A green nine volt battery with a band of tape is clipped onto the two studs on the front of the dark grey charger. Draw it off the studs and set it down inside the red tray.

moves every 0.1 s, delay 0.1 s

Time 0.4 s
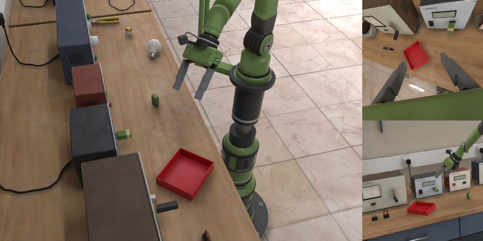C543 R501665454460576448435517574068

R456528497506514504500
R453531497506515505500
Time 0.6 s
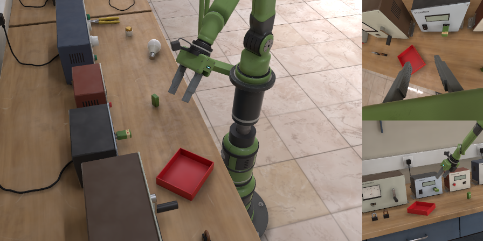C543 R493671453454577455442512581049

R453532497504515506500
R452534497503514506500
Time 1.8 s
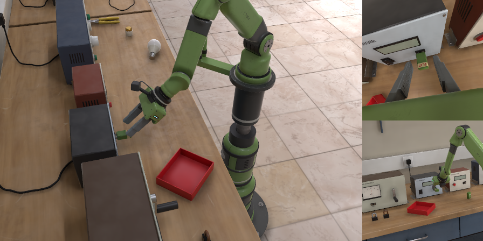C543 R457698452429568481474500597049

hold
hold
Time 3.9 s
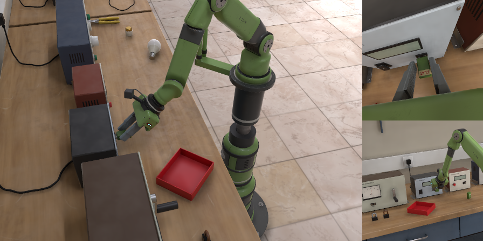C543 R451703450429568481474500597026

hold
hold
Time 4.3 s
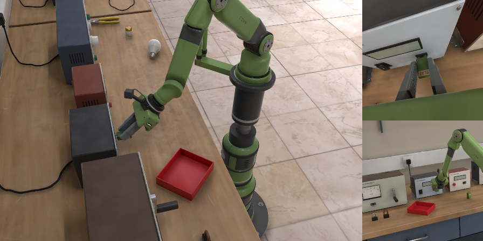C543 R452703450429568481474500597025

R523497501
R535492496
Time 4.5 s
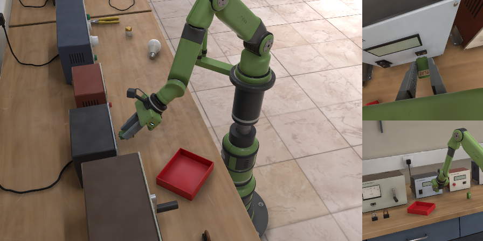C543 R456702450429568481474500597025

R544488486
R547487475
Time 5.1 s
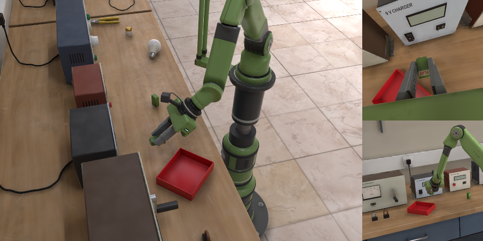C543 R483697434429568481474500597025

R540508463
R531514469
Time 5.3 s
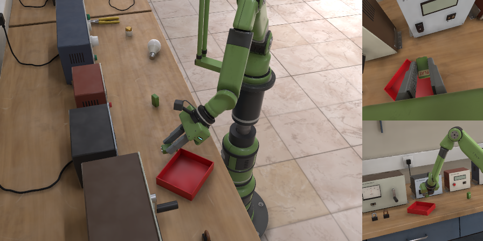C543 R492698427429568481474499597025

R522517478
R512515489
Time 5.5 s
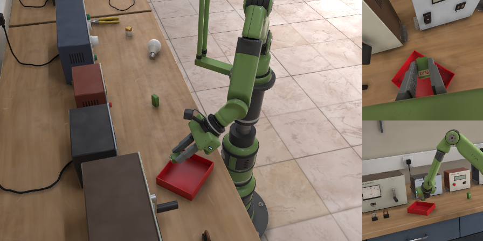C543 R497701422429568481474499597025

R505511495
hold
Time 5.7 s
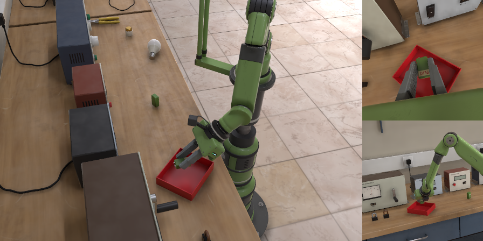C543 R498704421429568481474500597025

hold
hold
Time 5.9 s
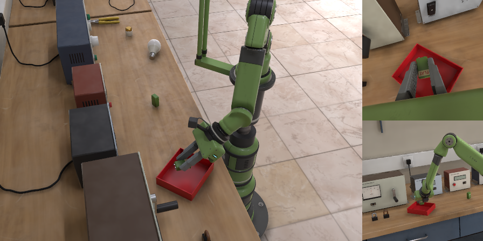C543 R498704420429568481474500597025

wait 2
R500507500
R500515500
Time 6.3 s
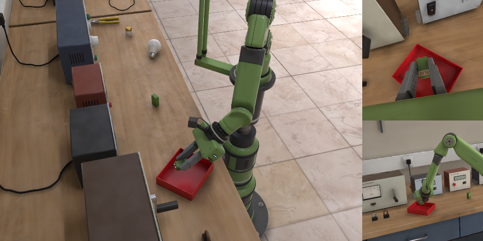C543 R498705420429568481474500597025

R500522500
R500523500
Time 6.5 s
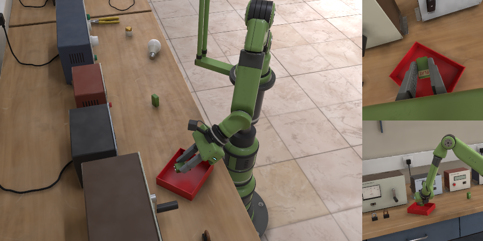C543 R498709420429568481474500597025

R500519500
R500512500
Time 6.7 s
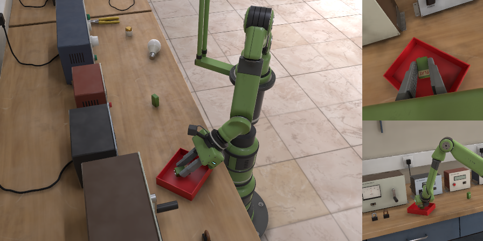C543 R498713420429568481474499597025

R500505500
hold
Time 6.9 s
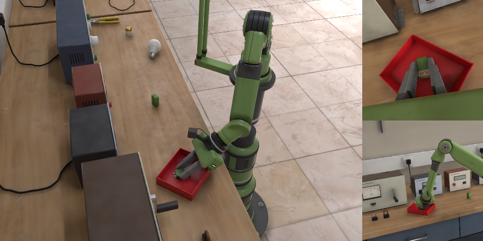C543 R498714420429568481474500597025

hold
R500501500500500500511
hold
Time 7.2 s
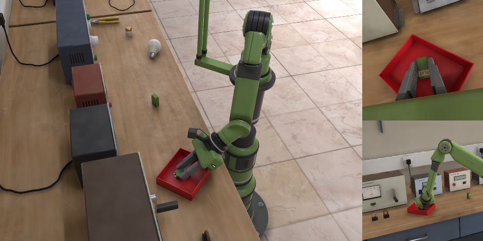C543 R498714420429568481474500597025

hold
hold
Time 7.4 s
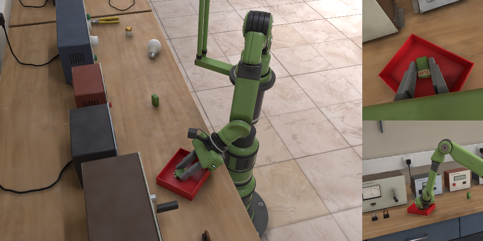C543 R498715420429568481474500596036

hold
hold
R502495501
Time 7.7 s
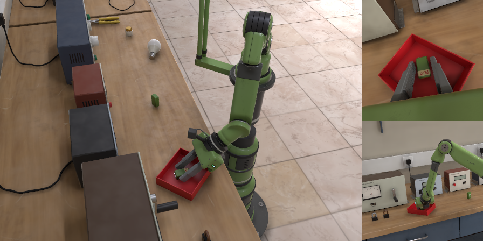C543 R498715420429568481474500597036

R504488501
R510477502500500500510
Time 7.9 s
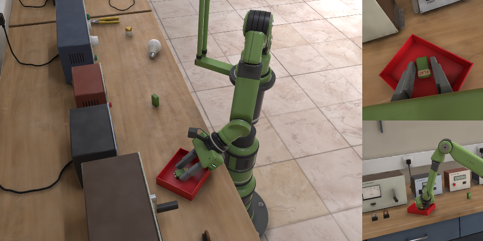C543 R498713421429568481474500596036

R515465504
R520458506500500500527
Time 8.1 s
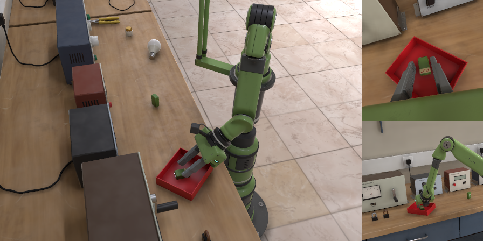C543 R501706421429568481474500596041

R522458507
R520466506500500500527
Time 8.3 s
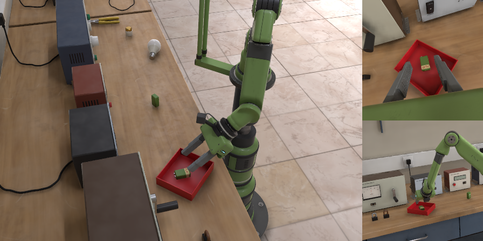C543 R506698423429568481474500596063

R515476504
R508487502
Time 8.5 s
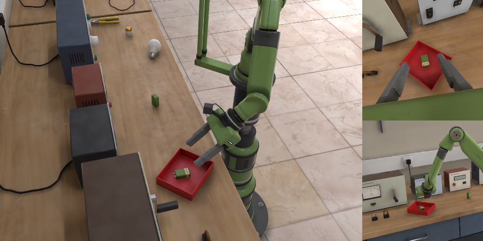C543 R509692423429568480473500596080

R503495501
hold
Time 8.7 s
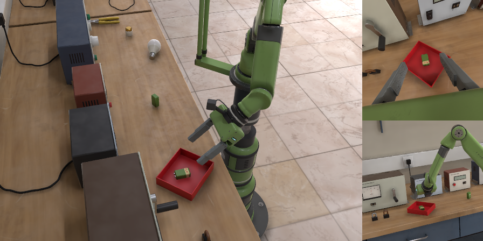C543 R510691424429568481474500596080

hold
hold
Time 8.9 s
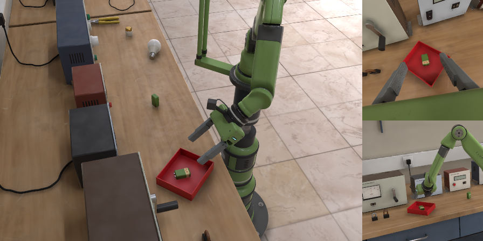C543 R510691424429568481474500596080

hold
hold
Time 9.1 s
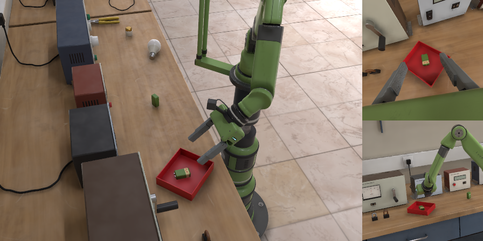C543 R510691424429568481474500596080

hold
hold
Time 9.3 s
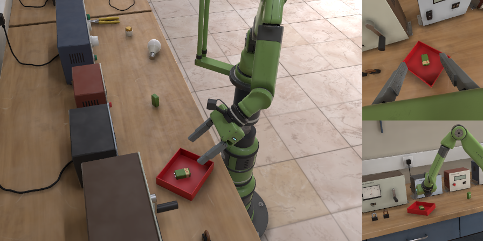C543 R510691424429568481474500596080

hold
hold
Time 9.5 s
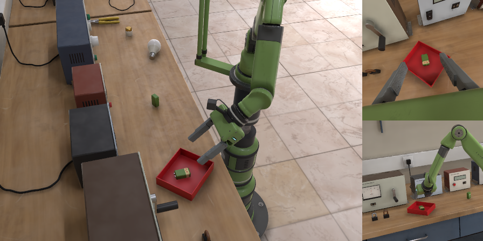C543 R510691424429568481474500596080

done
